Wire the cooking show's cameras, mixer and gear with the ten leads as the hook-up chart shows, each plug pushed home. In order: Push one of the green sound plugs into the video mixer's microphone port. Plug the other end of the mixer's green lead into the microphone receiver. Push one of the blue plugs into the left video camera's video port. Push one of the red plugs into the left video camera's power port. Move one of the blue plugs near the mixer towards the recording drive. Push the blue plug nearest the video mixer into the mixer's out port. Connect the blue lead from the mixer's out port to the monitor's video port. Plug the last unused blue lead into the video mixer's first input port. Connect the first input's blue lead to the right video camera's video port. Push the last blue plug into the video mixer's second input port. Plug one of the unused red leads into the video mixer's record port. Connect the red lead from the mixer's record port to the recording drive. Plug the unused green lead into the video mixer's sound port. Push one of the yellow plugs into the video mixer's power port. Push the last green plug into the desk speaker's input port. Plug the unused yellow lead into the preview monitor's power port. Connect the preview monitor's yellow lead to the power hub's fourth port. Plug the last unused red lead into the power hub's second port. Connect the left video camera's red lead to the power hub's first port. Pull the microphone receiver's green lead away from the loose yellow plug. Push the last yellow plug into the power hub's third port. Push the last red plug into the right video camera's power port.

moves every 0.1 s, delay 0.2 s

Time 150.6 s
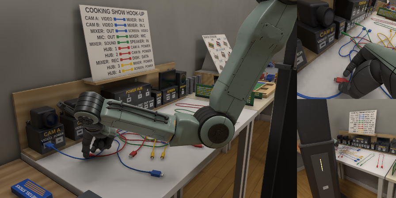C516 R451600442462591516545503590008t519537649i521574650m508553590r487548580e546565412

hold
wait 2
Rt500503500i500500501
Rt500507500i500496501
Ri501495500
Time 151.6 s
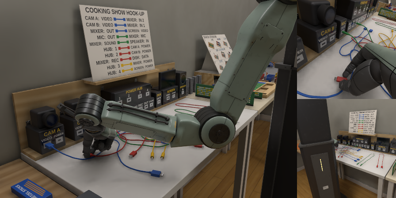C516 R451601443462591516543502590001t520542649i521571651m508553590r487548580e547565412

Rt505543479i508459476
Rt505540481i507463479m501500496r500500496
Rt505532484i506472484m501500496r500500497
Ri506471484r500500497
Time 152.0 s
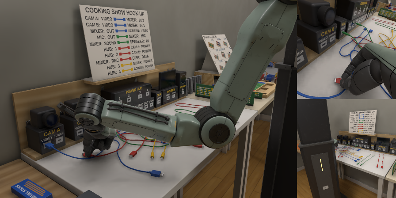C516 R451600442462591516543503590000t520549647i523561648m508552587r487548576e547565412

R500504501500500499500t505533483i506470482m500500496r500501497
hold
Rt505534482i507468481m500500496r500501497
hold
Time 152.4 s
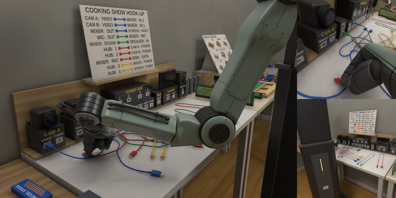C516 R451600442462591516543503590000t520550647i523561648m508552582r487549573e547565412

R499500500500500500500t505535482m500500497r500501497
hold
Rt505533482i507467480m500501498r500501498
hold
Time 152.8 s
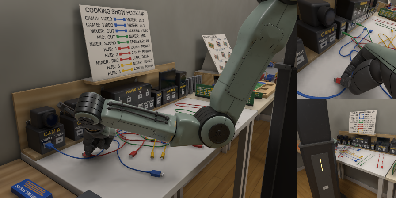C516 R451600442462591516543503590000t520551647i523562648m508552578r486550569e547565412

R500500500
hold
Ri507467480
Rt505529483m500501499r500501500
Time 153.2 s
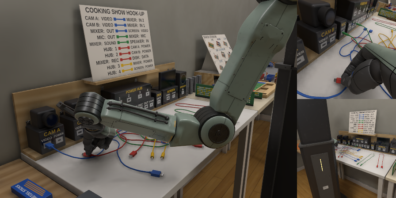C516 R451599442462591516543503590000t520553646i523562649m508553576r486551567e547565412

Rt504526485i507469481
R500502500501500499500t501511493i503486493
R501504500502500498500t500495500i501504501m500499502r500499501
R501505500503500498500t499491501i500507502m500498504r500498503
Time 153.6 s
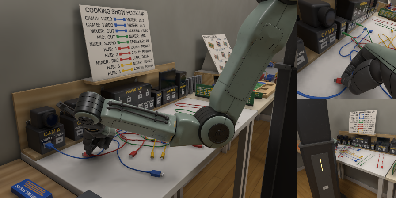C516 R451599442462591516543503590000t520553645i523563649m508554576r486551567e547565412

R500505500504500498500t498491501i499509503
Rt499493501
R499501499501500499500i499503500
R500501500t500492502i499505499m500500503r500499503
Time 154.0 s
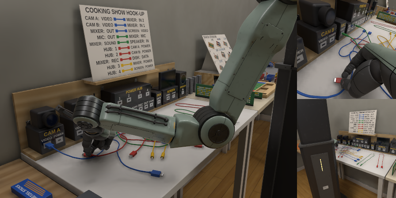C516 R451600443464591520543497590000t520547645i523569650m508552579r486550570e546565411

Rt500490503i499505499m500500506r500499506
Rt500490503i499505500m500500507r500499507
Rt500493503m499500506r500500506
Rt500496502i499501500m500500503
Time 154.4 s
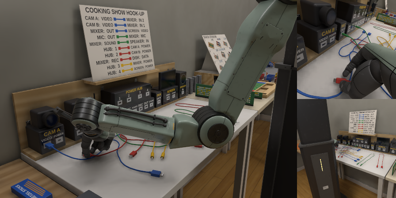C516 R451601442465591521543496590005t519539647i522574650m508552582r487549573e546565411

Rm500500502r500500502
Rt499499501m500501502
hold
Rt499500501i499499500
R500502500500497500500
R499502501499493501500i500499500
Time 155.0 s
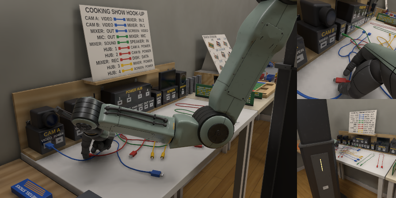C516 R451600442465591521543496590010t520536649i521577650m508553589r487548579e546565411

R499502501499492501500
R500503501499494501500
R500503500499496500500t499499500
Rt498499499
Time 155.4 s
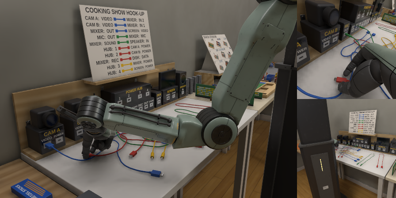C516 R451600442462591516536498593009t520537650i521576650m508553590r487548579e549566412

hold
Rt497498499
Rt497499500i500499500
Rt498504500i500496500
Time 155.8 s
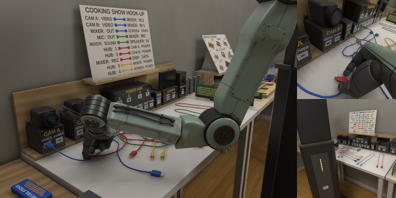C516 R451601442462591514533499594008t521537649i521576650m508553590r487548579e550567412

Rt499504500i501495500
Rt499505500i501494500
Rt499505500i501494500
Rt499505500i500495500
Rt499502499i500498499
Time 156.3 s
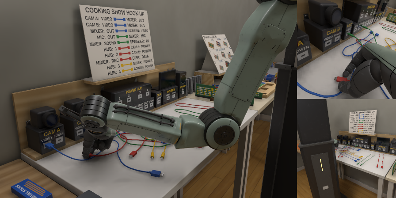C516 R451601442462591514533499595004t521539649i522571650m508553590r487548579e550567412

Rt499506498i501494498m500499498r500500499
Rt499507498i501494498m500499496r500500496
hold
Rm500500496r500500496
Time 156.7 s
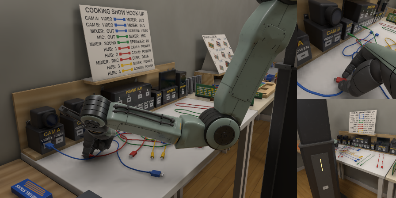C516 R451601442462591514533499595001t521540649i522569650m508553589r487548579e550567412

Rm500500496r500500497
Rm500500496r500501497
hold
Rm500501497r500501498
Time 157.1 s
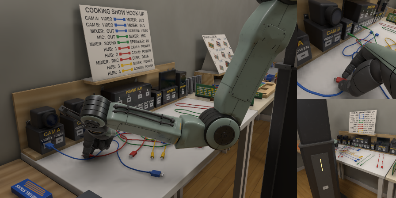C516 R451601442462591514533499595000t521541649i522568650m508552584r487548574e550567412

hold
R500500501
R500498501
R501495501501502500500
R503493501500505500500t500505499m500500501
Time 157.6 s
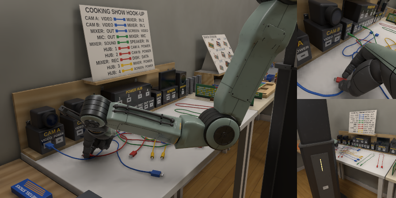C516 R451600443462591514533499595001t520541649i522568650m508553580r487550571e550567412

R506494502499509499500r500500501
R508498505499513498500m500499502
R508500506500514497500
R507500505500511498500
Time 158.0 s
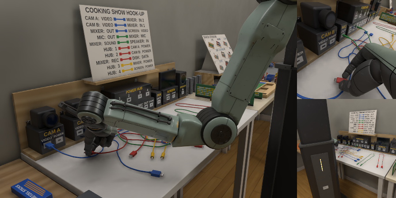C516 R453598444464592518542499591001t520541649i522568650m508553581r487550572e548566412

R504500503499507499500
R502500501
hold
hold
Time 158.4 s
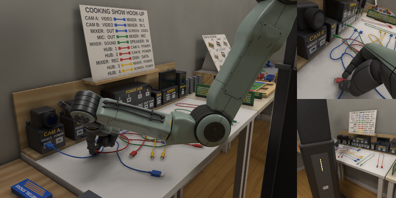C516 R456598446469593522555499584000t520541649i522568650m508552582r487550572e544564412

hold
R499502501499500499500
R498503501498500498500
R498503501498500498500
R499504501i500496499m500500501r500500501
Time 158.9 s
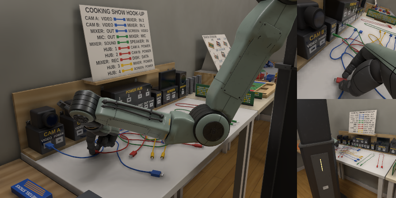C516 R455599446470593521555499584000t520541649i522568650m508552582r487550572e543564412

R500504500t500504499
hold
R500501500m500500501r500500501
hold
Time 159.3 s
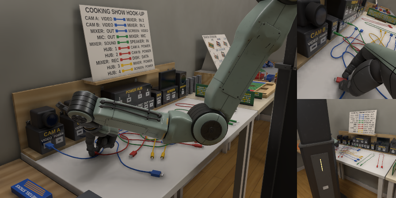C516 R455600446471594519555500584000t520541649i522568651m508552583r487550573e542563413

Ri501496499
Rm500500501r500500501
R500501500500499500500t500503499i501497499
R501501500500496500500t500501500i500499500
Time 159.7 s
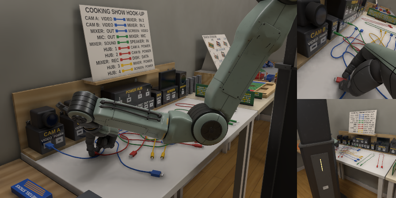C516 R455600446471594519555500584000t520541649i522569651m508552583r486550574e542563413

R501501500500493500500t500499500i499500500m500500499r500500499
Ri499501500
Rt499499500
Rt499499500i500501500
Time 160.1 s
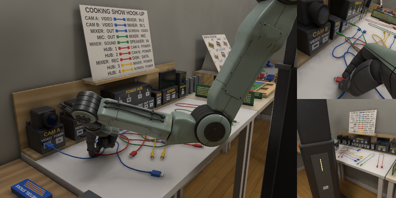C516 R455600446470594517549500587002t521540649i521569651m508552584r486550574e544564413

Rt499496500i499503500
Rt499494500i499505500
Rt499494500
Rt499494500i500502500
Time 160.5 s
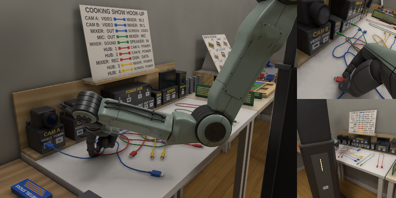C516 R455601446470594517549500587004t520539649i521571651m508552583r486550574e545564413

hold
Rt499502500i500496500m500500506r500499506
Rt500505500i501493500
Rt500506500i501493499
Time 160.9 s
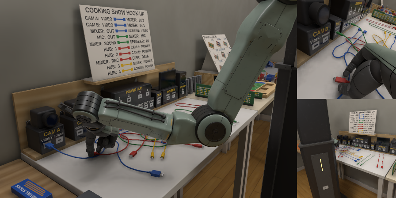C516 R455601446470594517549500587010t520535649i521574651m508552583r487550574e545564413

Rt500506500i501492500
Rt499503500
Rt500504498i501495498m500500499r500500499
Rt500506498i501494497m500500496r500500496
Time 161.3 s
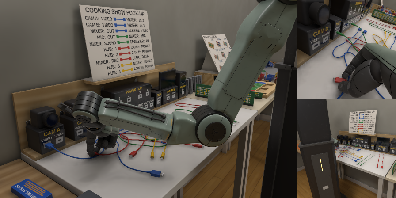C516 R455600446470594517549500587002t520539649i522568651m508552589r487549580e545564413

Rt500509498i501494498
Ri501493499m500500496r500500496
Rm500500496r500500497
hold
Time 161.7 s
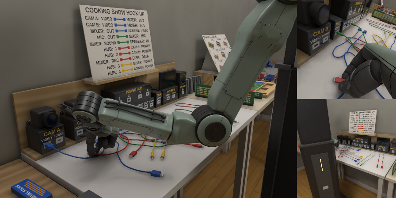C516 R455601446470594517549500587001t520539649i522566651m508552586r487549576e545564413

Ri501492497m500500497r500501497
hold
R500500500
R500498500
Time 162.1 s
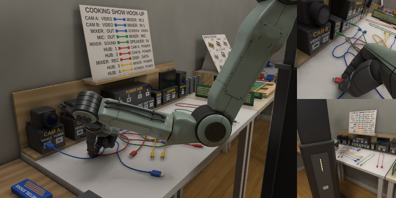C516 R455600446470594517549500587001t520539649i522566651m508552581r487549572e545564413

R500495500500499500500t500507498i501494498
R500493501500495500500
R502493501500490500500t500504499m500500501r500500501
R502495501500482501500t500501500
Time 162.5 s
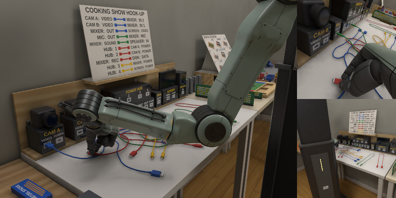C516 R455599446470594517548500588000t520544648i523562649m508552581r487550571e545564413

R502498502500476502500
R503500503501474502500t500500501i500501501m500500508r500499508
R502500502501483501500t500503501
Rt500504501
